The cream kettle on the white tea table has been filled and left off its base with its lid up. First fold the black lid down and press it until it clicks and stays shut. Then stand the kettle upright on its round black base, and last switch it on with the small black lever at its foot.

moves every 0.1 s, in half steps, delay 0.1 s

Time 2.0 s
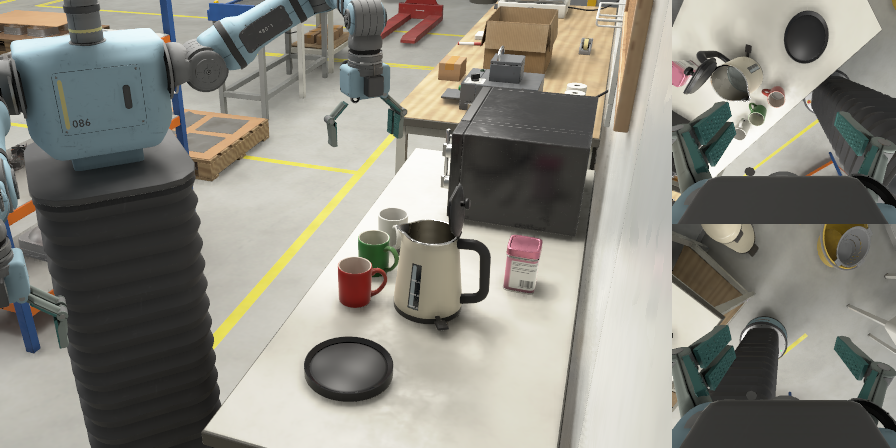C528 R384655447500600500409500459120e361616499 L511625570500600500409500459120e491562626

hold
L506498501499498498500
L531494501494494492500
L573488507485484484500
L617486519479472476500
L649492534475458471500
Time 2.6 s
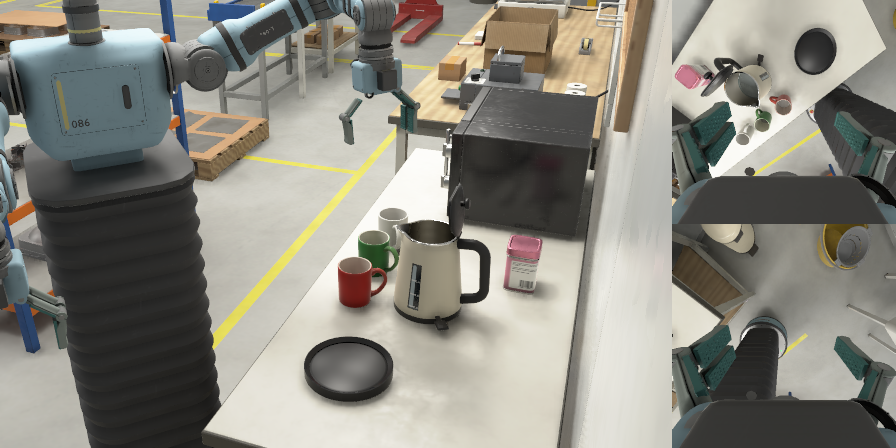C528 R384655447500600500409500459120e361616499 L525622572511599491414504449120e493571631

L662510550477444473500
L652536560480436477500e526626495
L626564560488432487500e525632473
L588584543496436498500
L554590524504444505500
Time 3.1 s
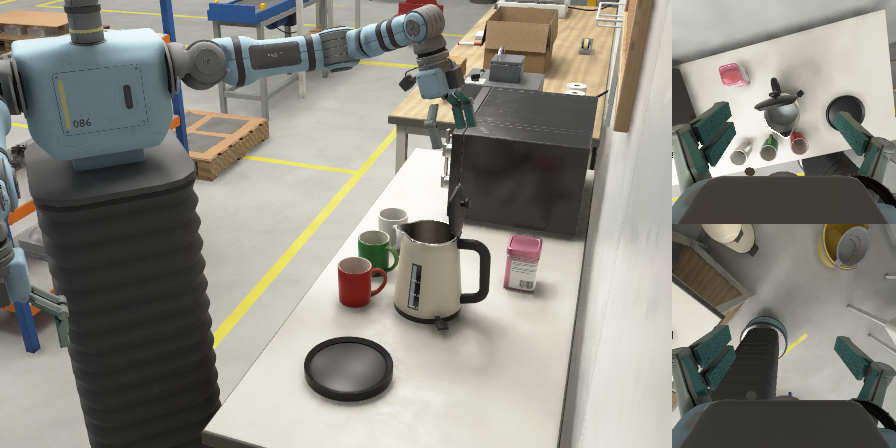C528 R385655448500600500409500459120e361616499 L560634587528595486454500411120e499602628

L524578505508458507500
L506556495508472504500
L499530496507486502500
L497510500
L498502501502498499500
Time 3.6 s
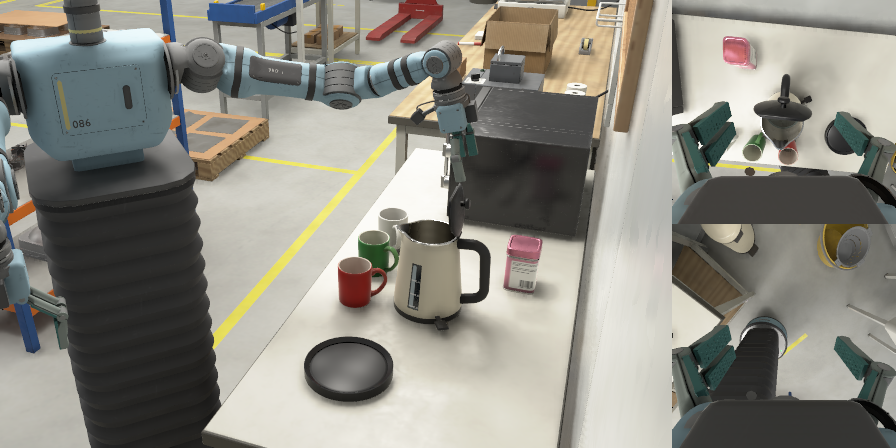C528 R384655447500600500409500459120e361616499 L563647586525597496474502403120e500612618

hold
hold
L514516495500500500460
L526534491500502500460
L524548489500502500460
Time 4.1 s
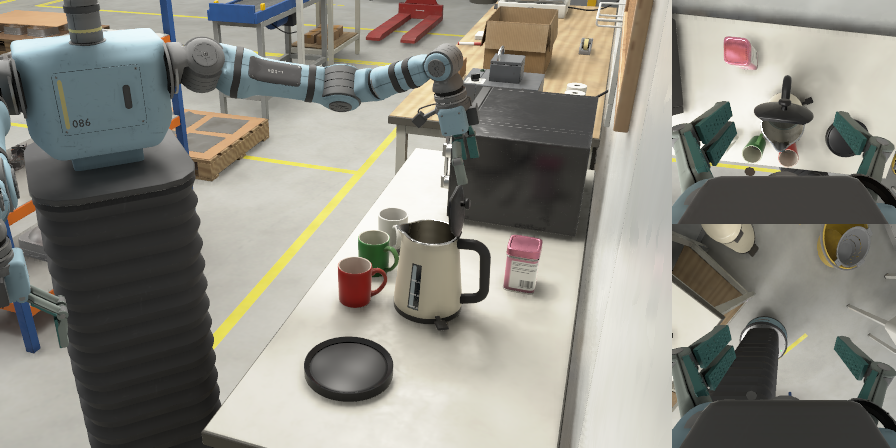C528 R384655447500600500409500459120e361616499 L566651586525597496474502403106e500614614

L517552492501500502460
L495552504502500506460
L470548513503500510475
L445534524503500518500
L427526530504500525500
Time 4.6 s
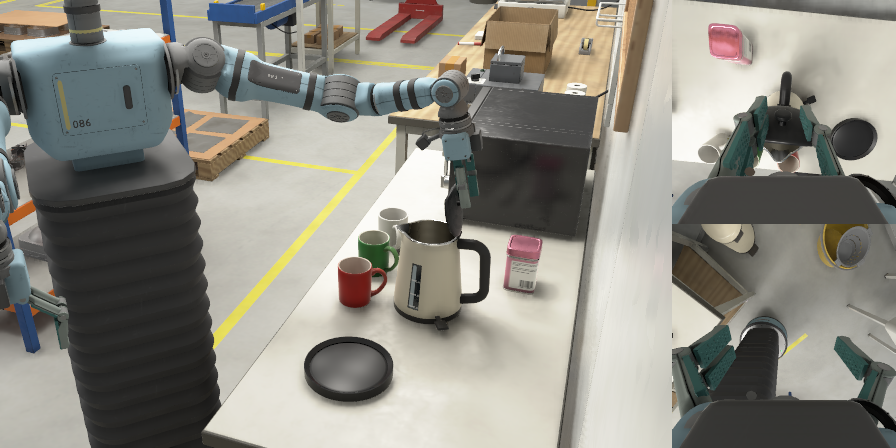C528 R384655447500600500409500459120e361616499 L562663587517599497474502404042e499618616

L427530530504500525500
L435538527504500522500
L450548520502500519500
L470550513500500513500
L483550508
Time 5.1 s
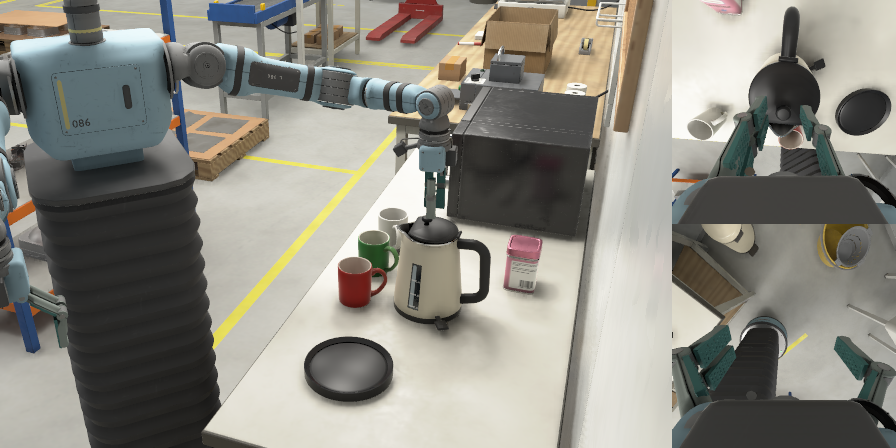C528 R384655447500600500409500459120e361616499 L548674593501600500474500404042e497616627

L494542502
L497532500
L497524500
L497524500
L499526498
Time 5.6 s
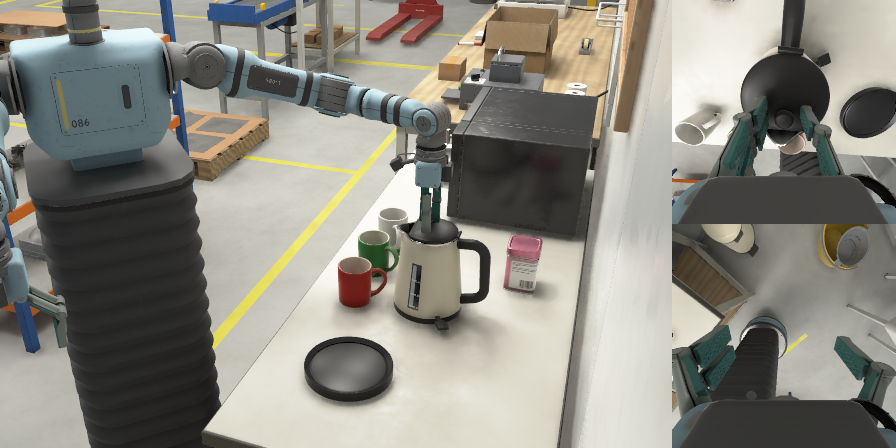C528 R384655447500600500409500459120e361616499 L547680594502600500474501403042e496620626

L500526500
L500526500
hold
hold
L500510500499500506504
L498496501
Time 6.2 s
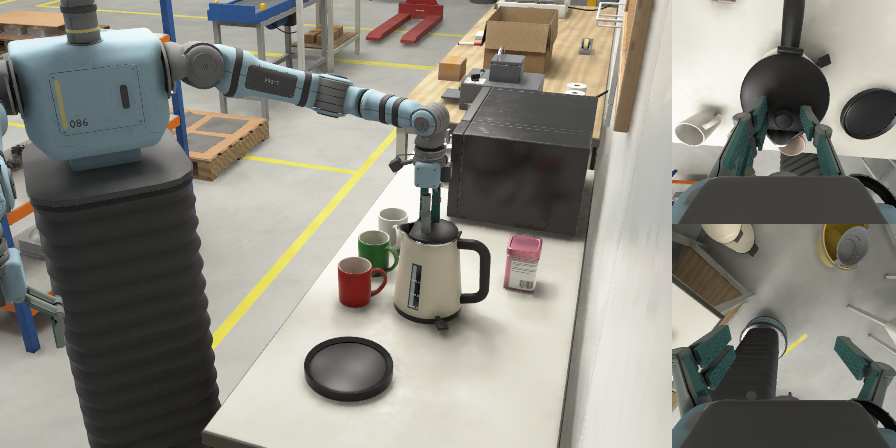C528 R383655447500600500409500459120e361616499 L547680593502600500474501403042e496620626

L498492501
hold
hold
hold
L497498500
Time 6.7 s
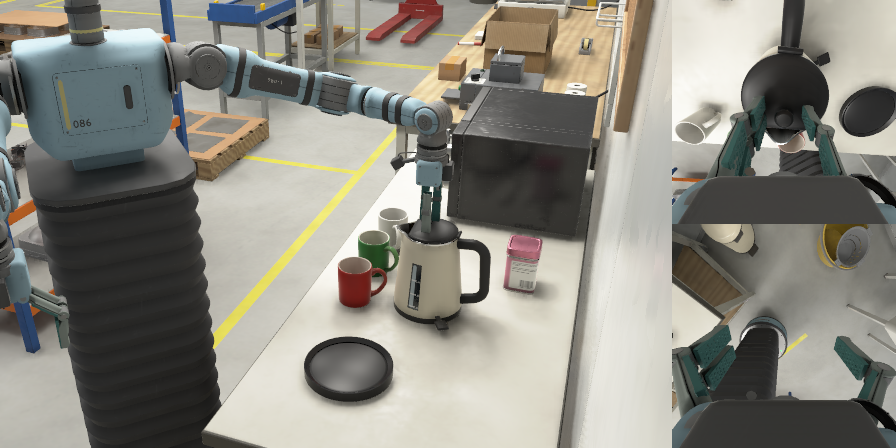C528 R384655447500600500409500459120e361616499 L547679594500600500474500403047e496619627

L500500500500500500460
L503500500500500500460
L503500500500500500460
L500500500500500500462
hold
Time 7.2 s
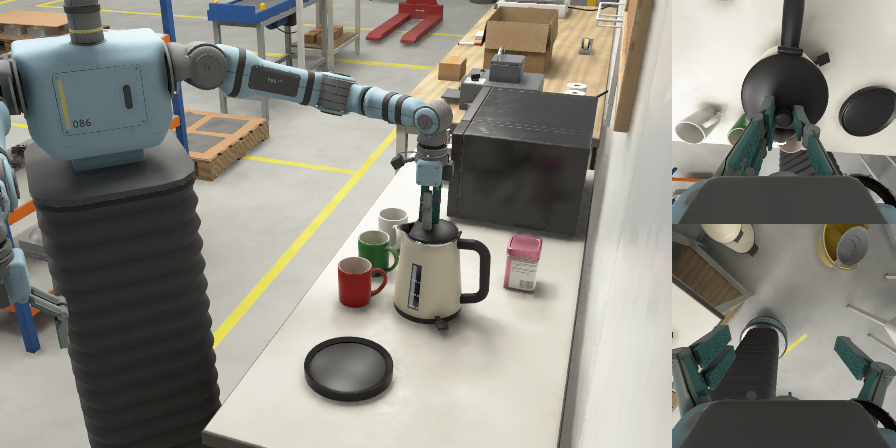C528 R384655447500600500409500459120e361616499 L547680594500600500474500403022e496619627

hold
L497500500500504500500
L497498500500516500500
L498496497500532500500
L498496497500540500500
L496496495500542500500
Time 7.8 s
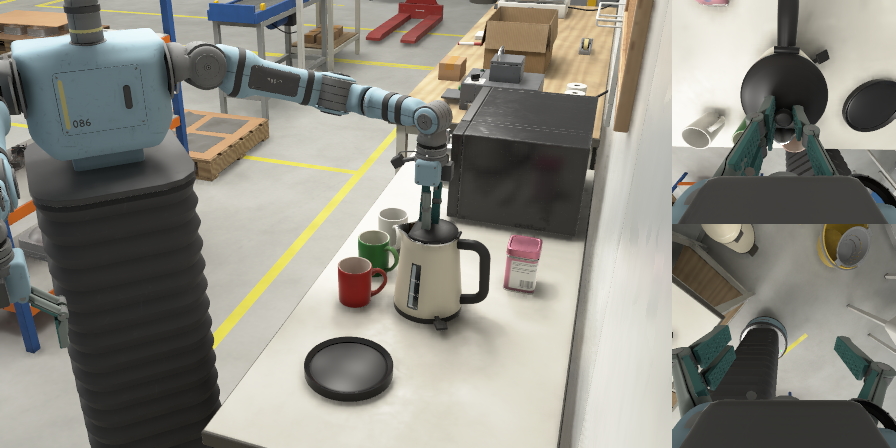C528 R385655447500600500409500459120e361616499 L547679593500600500460500408022e496619626

L496496495500542500500
L496496495500540500500
L496496495500540500500
L495496496500540500500
L495496496500542500500
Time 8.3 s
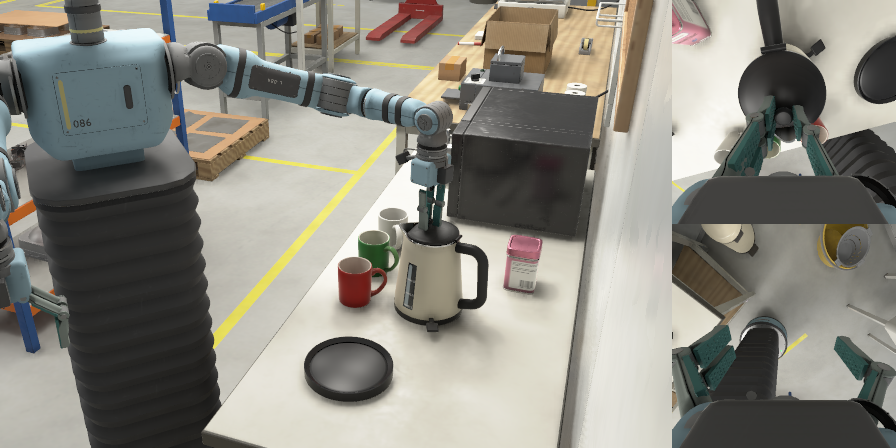C528 R385655447500600500409500459120e361616499 L547680592500600500429500429022e496620626

L496496498500540500500
L496496498500540500500
L498496497500540500500
L498496497500540500500
L497496500500540497500
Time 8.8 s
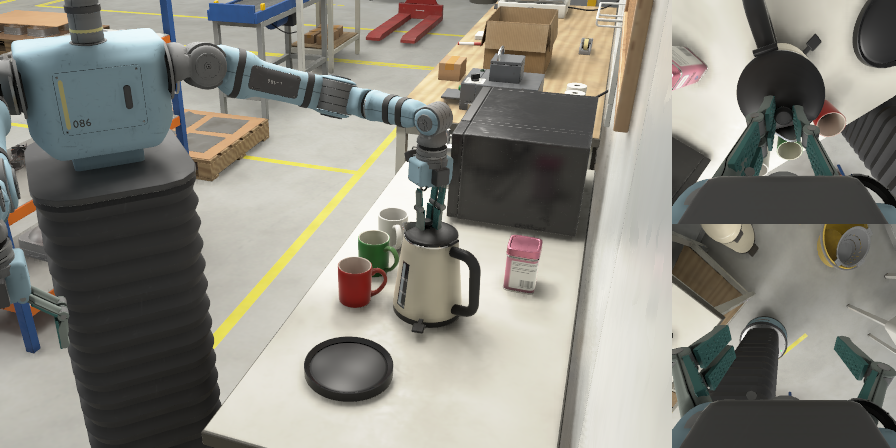C528 R385655447500600500409500459120e361616499 L546680591499600500409499459022e496621625

L497496500500540497500
L497496500500540500500
L496496498500540500500
L497496500499540498500
L497496500500542497500
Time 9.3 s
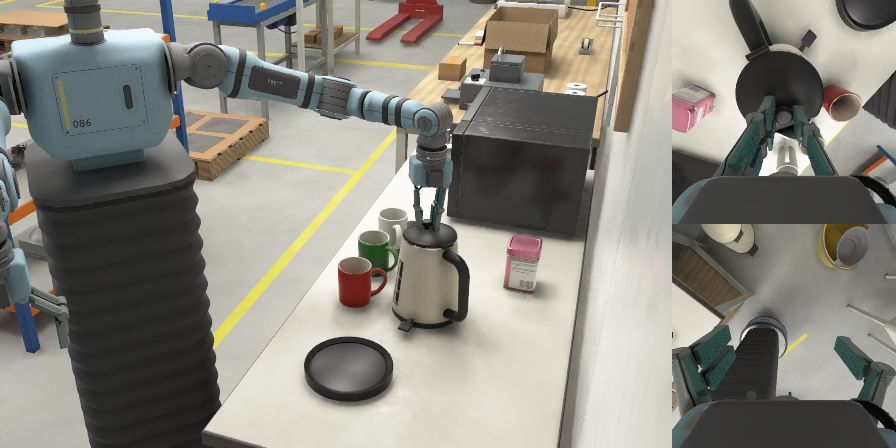C528 R385655447500600500409500459120e361616499 L546680591499600500400499495022e496620625

L497496500502540499500
L497496500500540500500
L499496498500540500500
L499496498500540500500
L497496500499540498500
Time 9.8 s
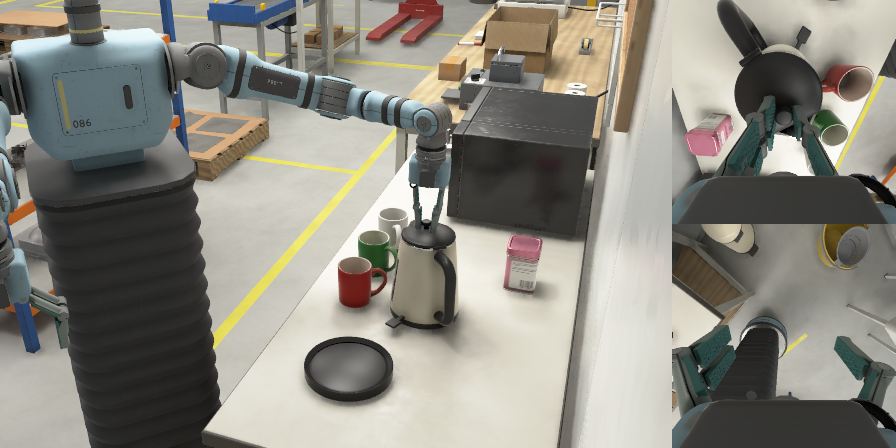C528 R385655447500600500409500459120e361616499 L546680591499600500405499531021e496621624

L498496501499540498500
L498496501499538498523
L498496501500524500500
hold
hold
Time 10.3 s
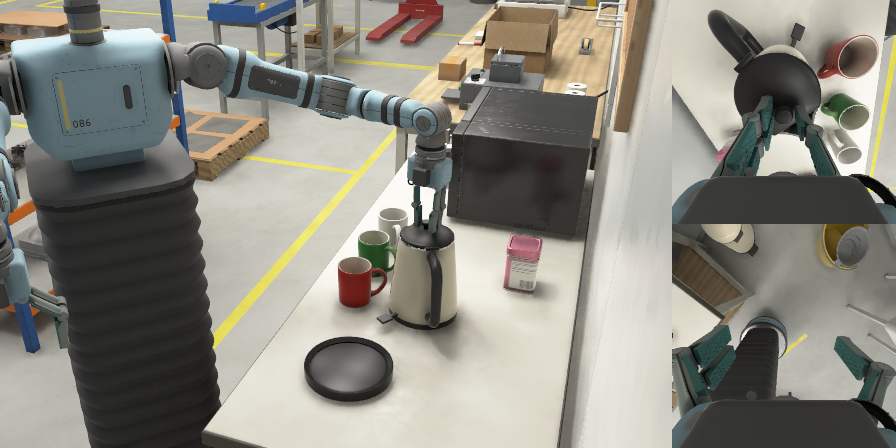C528 R384655447500600500409500459120e361616499 L546679591500600500418500557044e496621625

L502500499
hold
hold
hold
L498498501499500498460
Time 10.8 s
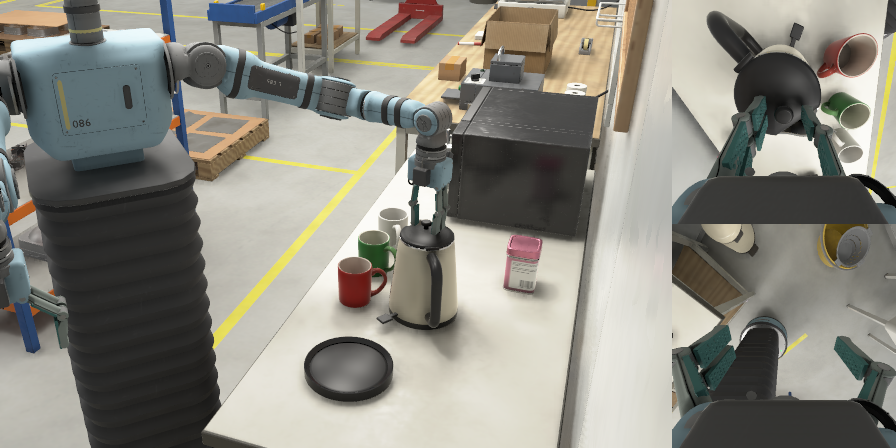C528 R384655447500600500409500459120e361616499 L546679591499600500418500557045e496621625

L498498501499500498460
L498500501500500500460
L500500500500500500467
hold
hold
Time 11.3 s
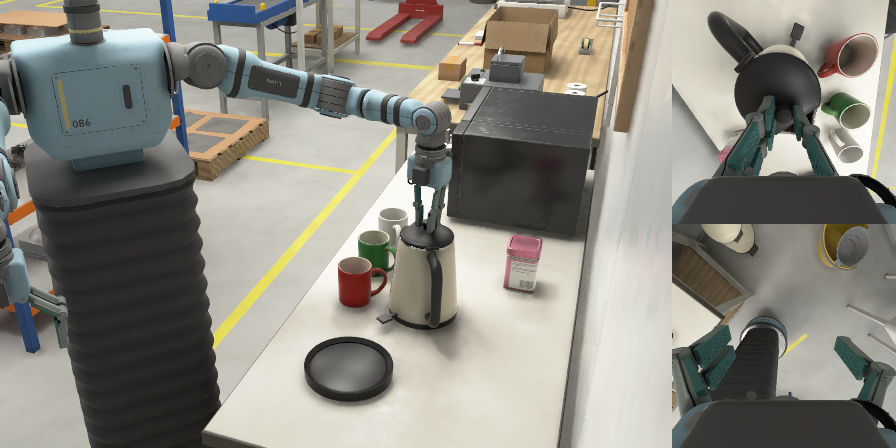C528 R384655447500600500409500459120e361616499 L546679591500600500418500557022e496620625

L500500500500502500500
L500498500500514500500
L500498500500528500500
L500496500500536500500
L497496500500538500500
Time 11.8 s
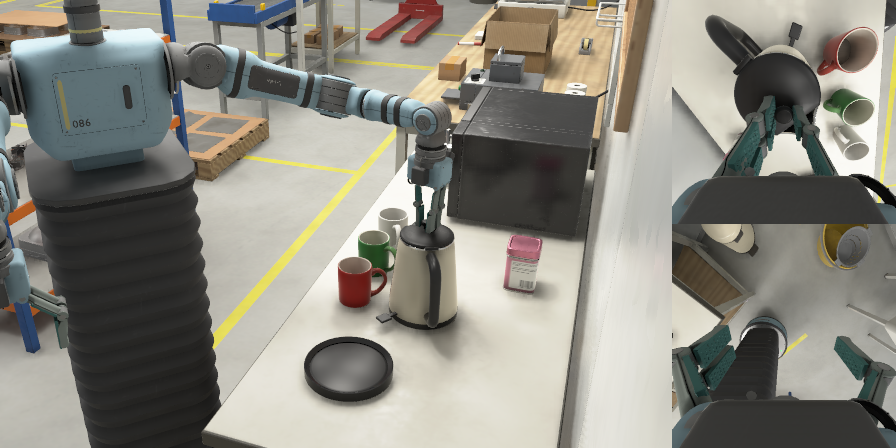C528 R384655447500600500409500459120e361616499 L546679591500600500426500567022e496620625

L497498500500538500500
L498496501500538500500
L498496501500536497500
L500496500500536497500
L500496500500536500500
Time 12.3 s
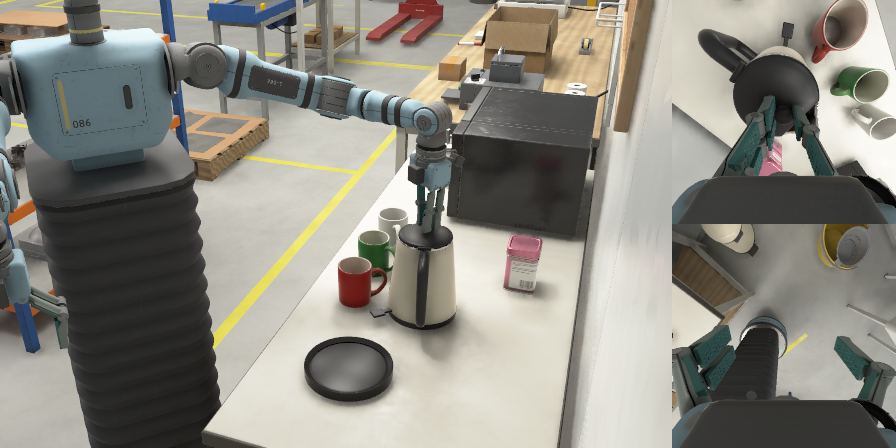C528 R384655447500600500409500459120e361616499 L546679591500600500453500588022e496620625

L500496500498534501523
L500496500499522498500
L498496501499508498500
hold
hold
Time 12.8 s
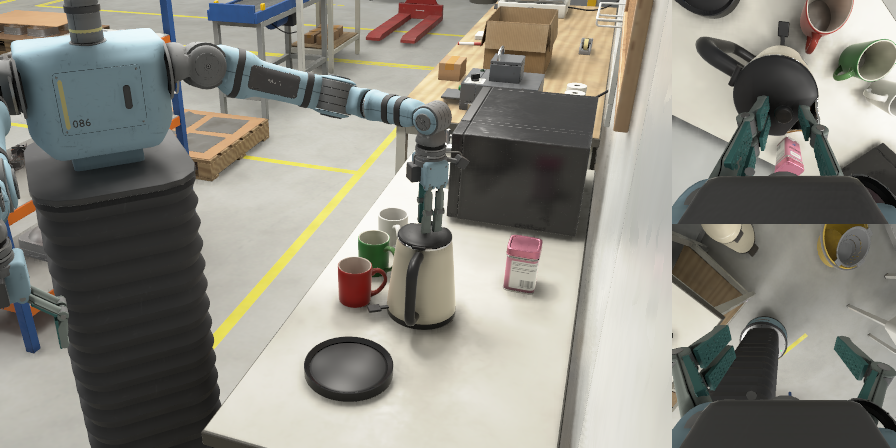C528 R384655447500600500409500459120e361616499 L546679591500600500471500596045e496620625

hold
hold
hold
hold
L498490494500484500515
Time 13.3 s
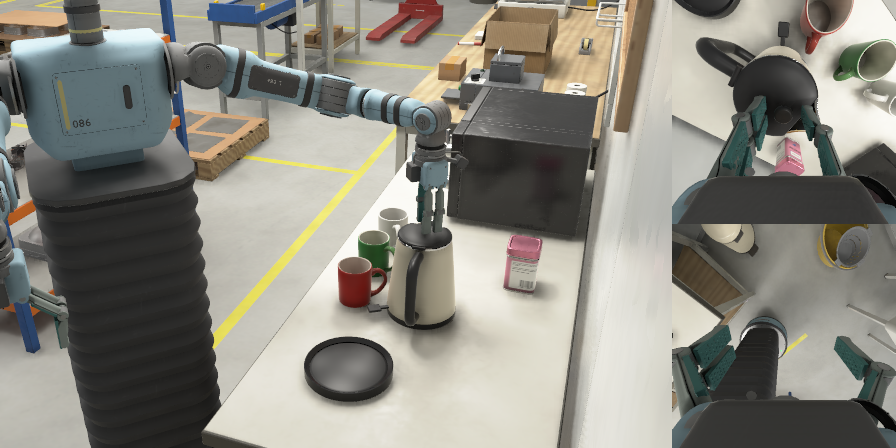C528 R384655447500600500409500459120e361616499 L546679591500600500471500596045e496620626

L495482486500466500500
L491484474500450500500
L488492464500440500500
L485500454498436501500
L484506447498434501500
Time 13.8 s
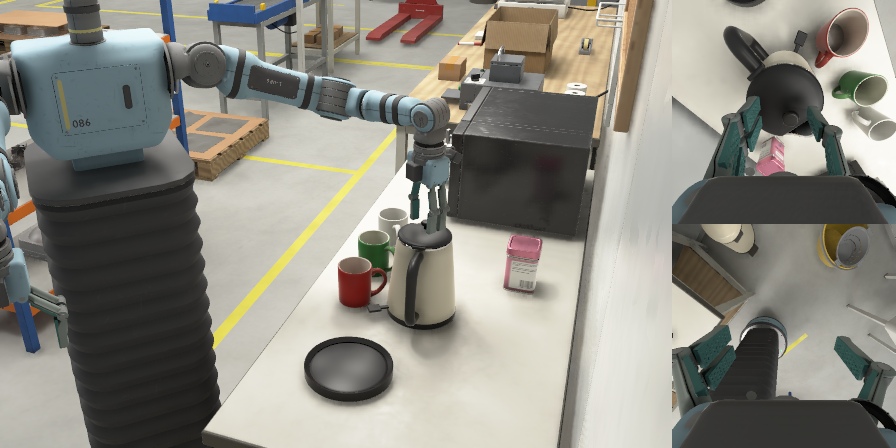C528 R384655447500600500409500459120e361616499 L544676585500600500436500577060e496623621

L481518432500436500500
L475526421500440500500
L477526427500454500500
L482520443498468501500
L490510470498484501500
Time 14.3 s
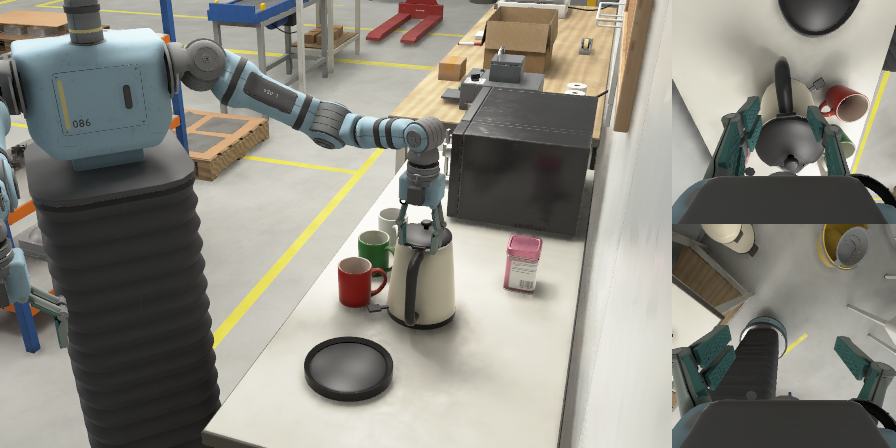C528 R384655447500600500409500459120e361616499 L539681567500600500407500536060e493633604

L497504492
L500500500499500498500
L500500503
hold
hold
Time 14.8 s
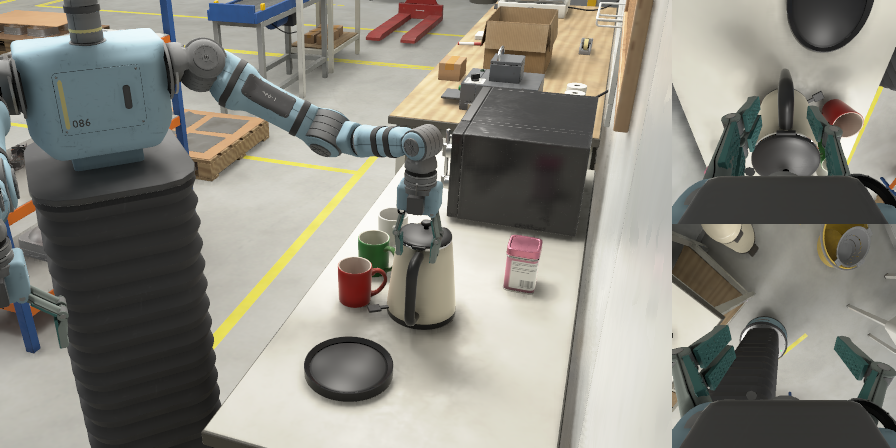C528 R384655447500600500409500459120e361616499 L538682565500600499405500531060e493633604

L500510500508500497500
L501520502516500495500
L501530504522500493500
L501534504524500492500
L501538504523500490500
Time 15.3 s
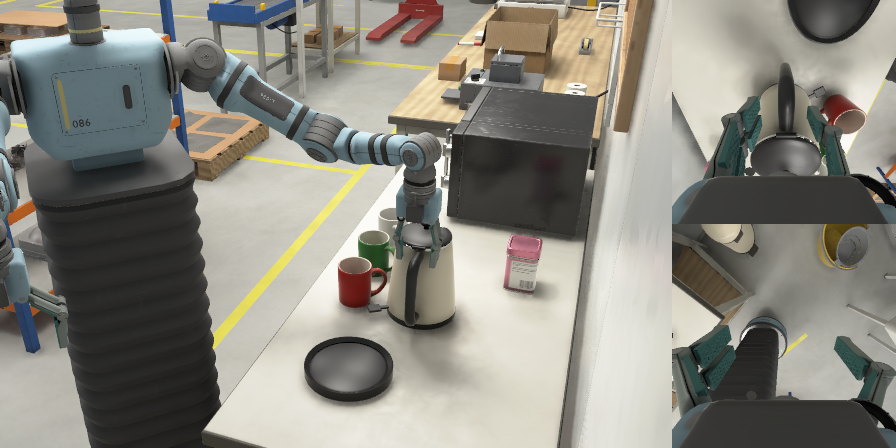C528 R384655447500600500409500459120e361616499 L538687565503599511405499531060e490636596

L500542507520500493500
L502540509512502496500
L502536509
L502520506
L501508502500500497500
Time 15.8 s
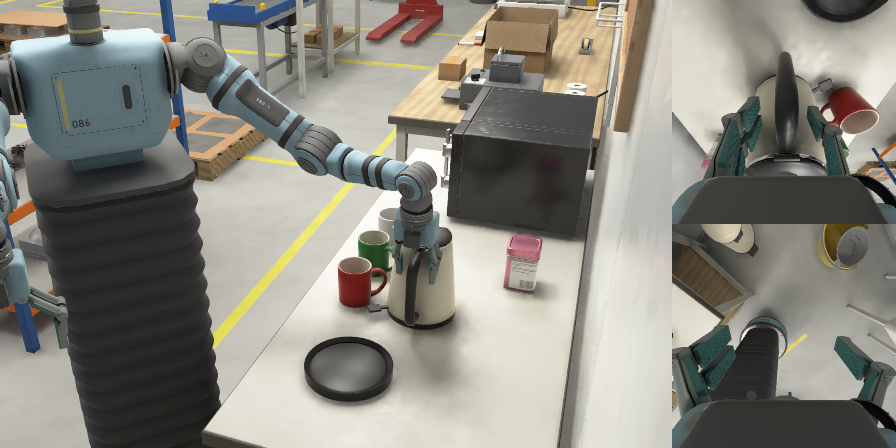C528 R384655447500600500409500459120e361616499 L539697567507597523405499532060e487638591

L500500500
L497498500500500500460
L500498500500500500460
L500500500500500500460
L500500500500500500460
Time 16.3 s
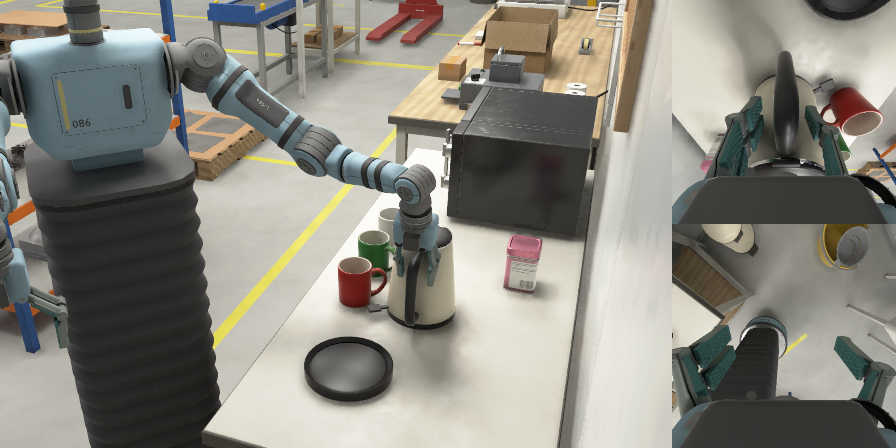C528 R384655447500600500409500459120e361616499 L539697567508597523405500531039e487639591

L498500501500500500470
hold
hold
L501500502
hold
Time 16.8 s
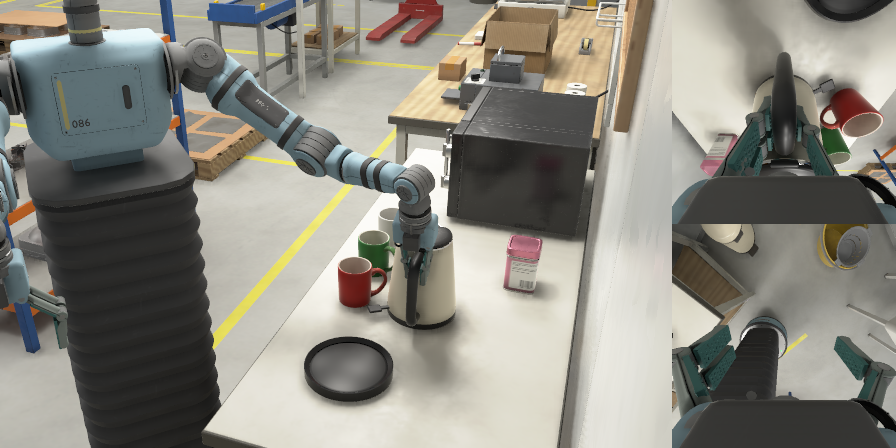C528 R384655447500600500409500459120e361616499 L539697567508597522405501531022e487639592

hold
L498480497504502499500
L493458490505502496500
L486438475506500495500
L477434457
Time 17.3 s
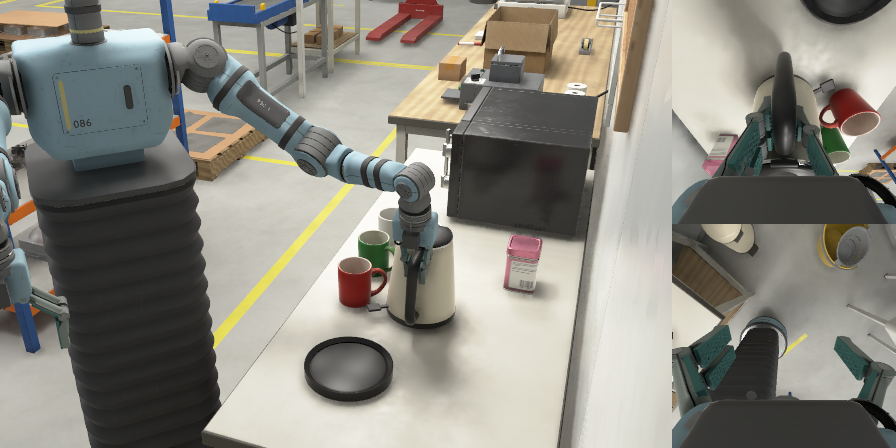C528 R385655447500600500409500459120e361616499 L538693565508597522405501532022e487639591

L472448431505502496500
L473470412502504496500
L470474402
L466478403502504499500
L457482410
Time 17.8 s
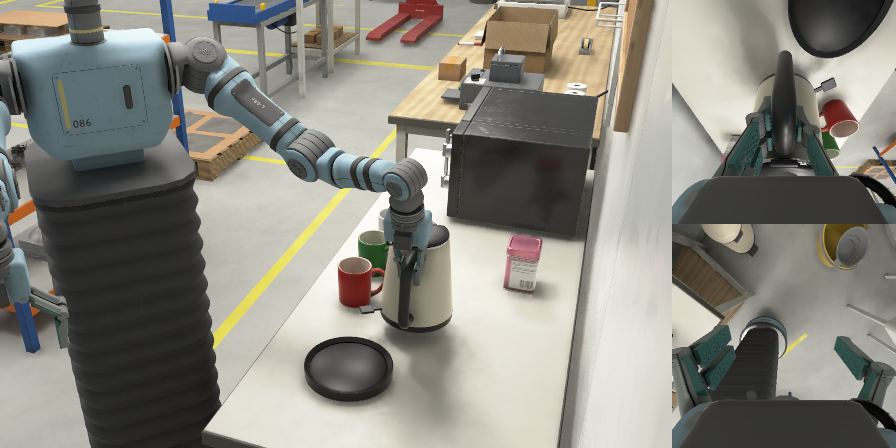C528 R385655447500600500409500459120e361616499 L532685545509597524406501533022e482632571

L441484419500504497500
L423482433503504498500
L413482445
L406484453504502499500
L407488457502504499500
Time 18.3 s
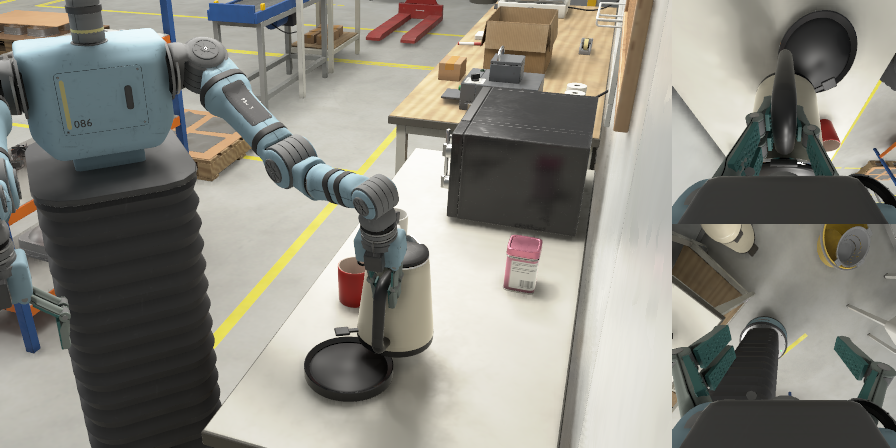C528 R385655447500600500409500459120e361616499 L515684525511597523407502536022e471634560

L410494458
L423498461
R497498502 L439504466506502501500
L462506476
L482502489
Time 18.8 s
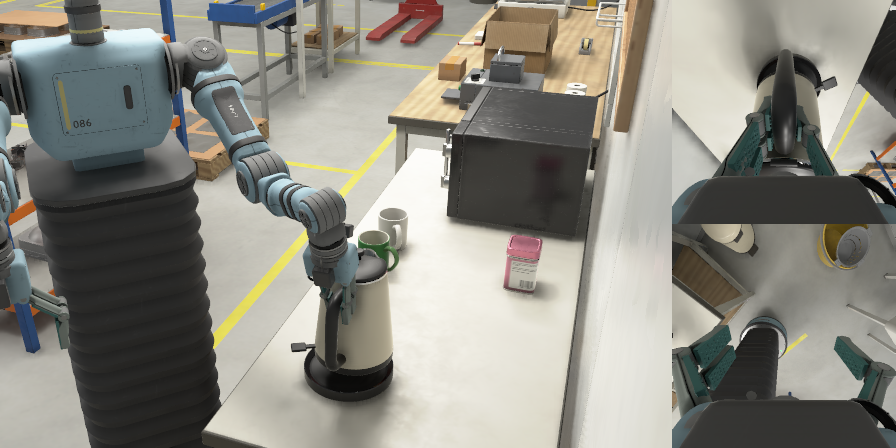C528 R385655447500600500409500459120e361616499 L496686514511597522407501538022e461636554

hold
hold
hold
L495490504508500497500
L495490504509500496500
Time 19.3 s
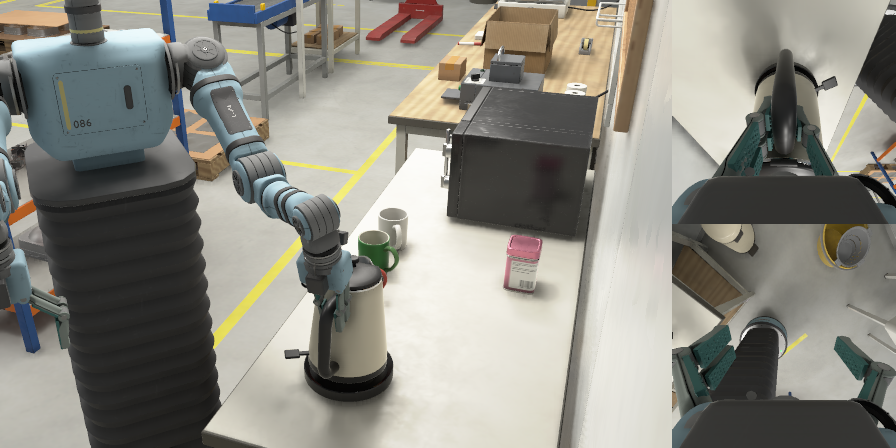C528 R385655447500600500409500459120e361616499 L495687513511597522408501538022e460636553

L494496502509500496500
L494506502510500493500
L492512503510500493500
L492512503
L492510503
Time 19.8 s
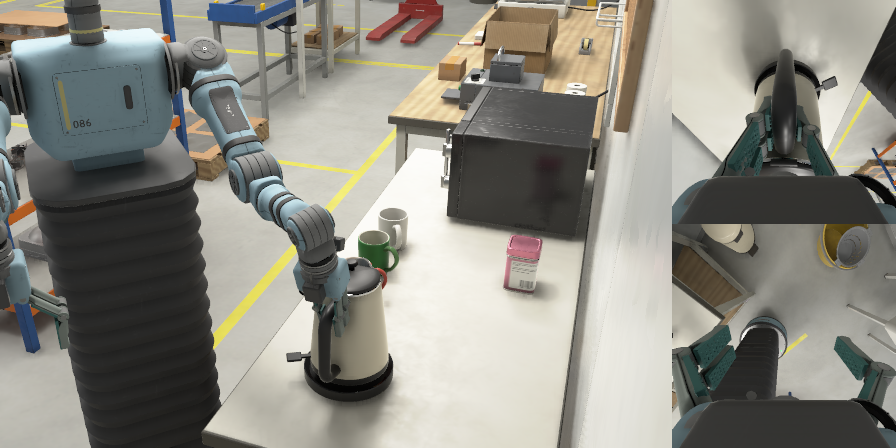C528 R385655447500600500409500459120e361616499 L495691513514596526408503538022e459635552

L495508504504500499500
L495504504
hold
L495508504500498500528
hold
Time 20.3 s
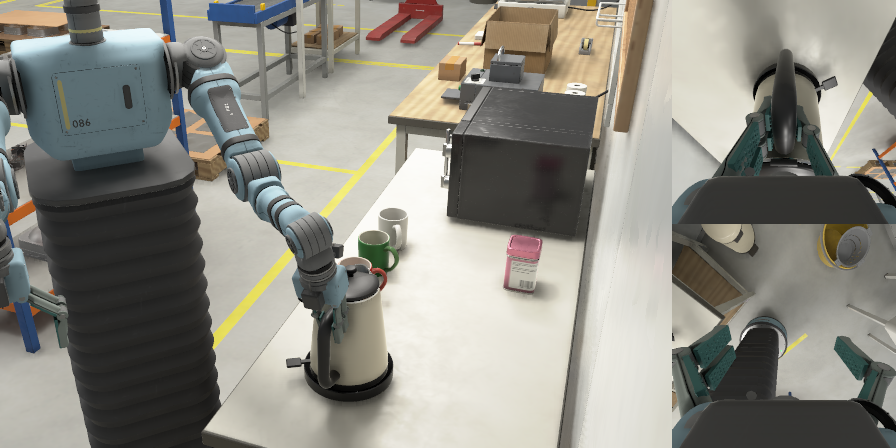C528 R384655447500600500409500459120e361616499 L494693513514596525408503538022e459635552

hold
hold
hold
hold
hold
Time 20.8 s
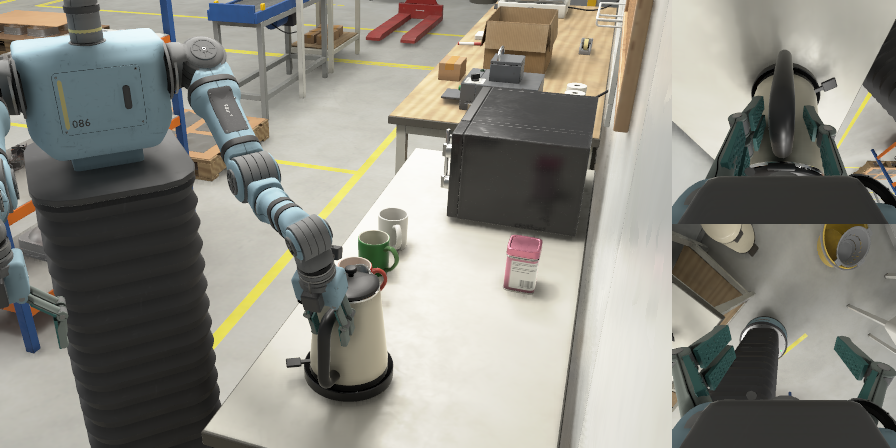C528 R384655447500600500409500459120e361616499 L494694513514596526407503538050e459636552

hold
L494490472493506498500
L485480444488510494500
L471472422483512491500
L455472414480514490500
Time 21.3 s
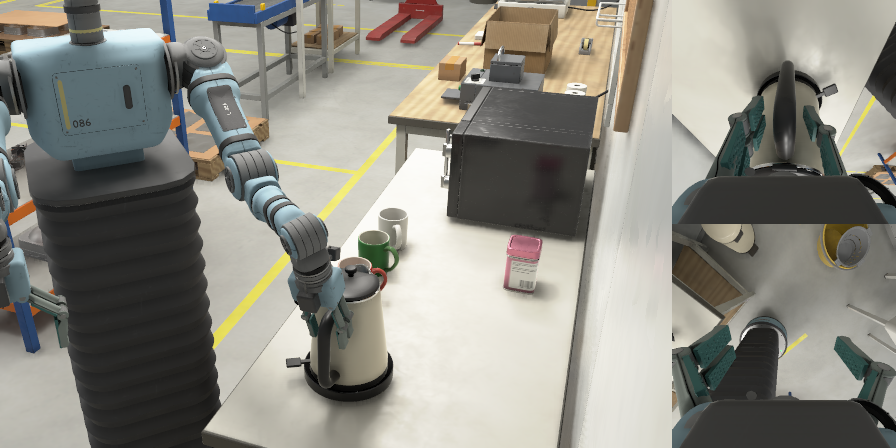C528 R384655447500600500409500459120e361616499 L492691506517597519409508542050e455631548

L431486442484512495500
L414504483490506500460
L420526533496500505460
L441542570502496509460
L468552590506494508461
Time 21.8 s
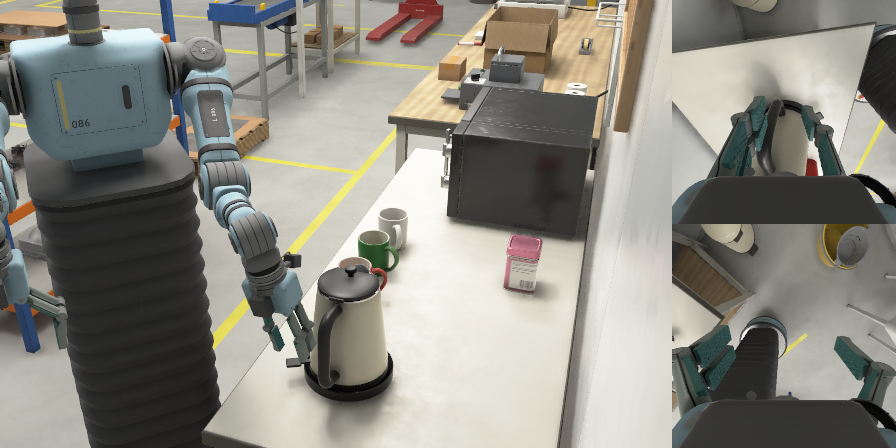C528 R384655447500600501409500459120e361616499 L474692500520598509412514546031e442646554

L493558593512492506500
L509566594515490506500
L515570586515492506500
L515570566515492506500
L511568547516492505500
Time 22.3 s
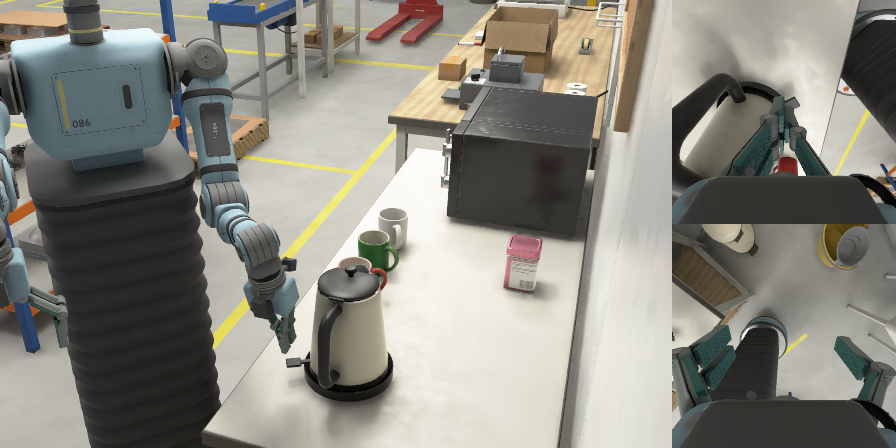C528 R384655447500600500409500459120e361616499 L473708523514597519409505540000e443658568

L505556526512494503500
L501542512507496502500
L500532503
L498524501500500500500
L500522500
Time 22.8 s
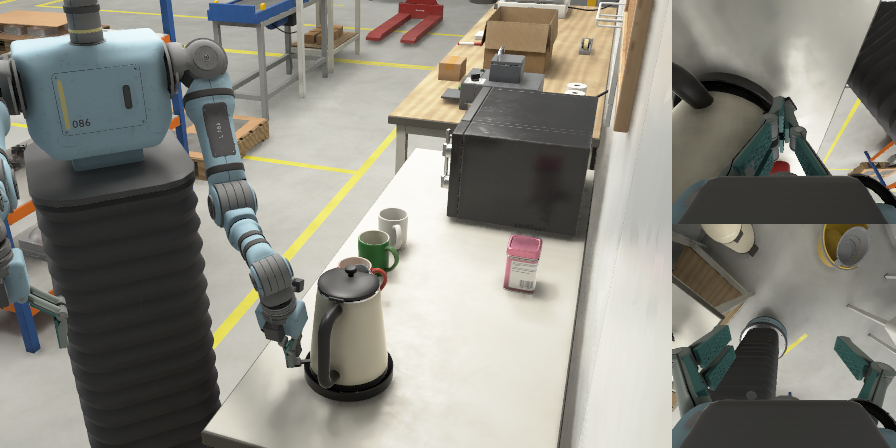C528 R384655447500600500409500459120e361616499 L474721528510596527407499537000e445656567

L500520500
L500514500
hold
hold
L500502500
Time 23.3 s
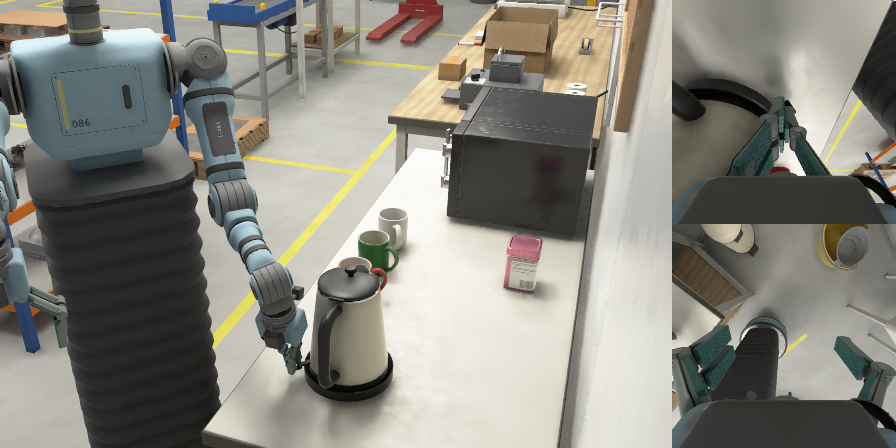C528 R384655447500600500409500459120e361616499 L474724528510596527407500537000e445656566

L500498500
L497476500
L493452498498500501500
L480442493488500501500
L466444488477502503500
L458458487470502503500
